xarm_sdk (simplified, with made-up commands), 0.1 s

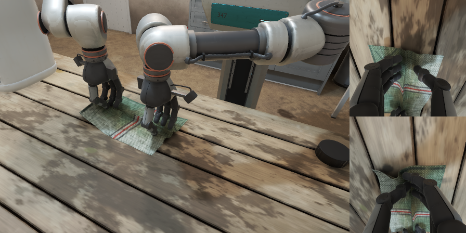R 583 -276 22, 0 0 -100, -100 5 0, 0, tips 0 -1 144, 23 -2 145, 0 15 147, -23 15 146. L 595 -85 25, 0 0 -100, 100 -5 0, 26, tips 0 22 145, 23 -21 147, 0 -21 147, -23 -21 147. Base. Camera 965 147 402, -70 -35 -62, -46 89 2
right.set_servo_cartesian([583.4, -275.6, 22.0, 180.0, 0.0, -92.8])
right.set_gripper_position(0)
right.move_thumb(0.0, -1.1, 143.6)
right.move_index(23.0, -1.7, 145.4)
right.move_middle(0.0, 14.8, 147.3)
right.move_ring(-23.0, 14.6, 145.7)
left.set_servo_cartesian([594.6, -84.7, 24.7, -180.0, 0.0, 87.2])
left.set_gripper_position(172)
left.move_thumb(0.0, 22.1, 145.0)
left.move_index(23.0, -21.1, 146.8)
left.move_middle(0.0, -21.1, 146.6)
left.move_ring(-23.0, -21.0, 146.8)
base.move(0.0, 0.0, 0.0)

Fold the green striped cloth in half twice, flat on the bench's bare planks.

right.set_servo_cartesian([583.5, -275.6, 21.9, 180.0, 0.0, -92.8])
right.move_thumb(0.0, 2.5, 141.8)
right.move_index(23.0, -1.5, 145.1)
right.move_middle(0.0, 9.8, 145.7)
right.move_ring(-23.0, 14.5, 145.7)
left.set_servo_cartesian([595.6, -84.5, 19.7, -180.0, 0.0, 87.2])
left.set_gripper_position(171)
left.move_thumb(0.0, 22.2, 145.3)
left.move_index(23.0, -21.7, 146.4)
left.move_middle(0.0, -20.8, 146.1)
left.move_ring(-23.0, -20.3, 146.1)
base.move(0.0, 0.2, 0.0)
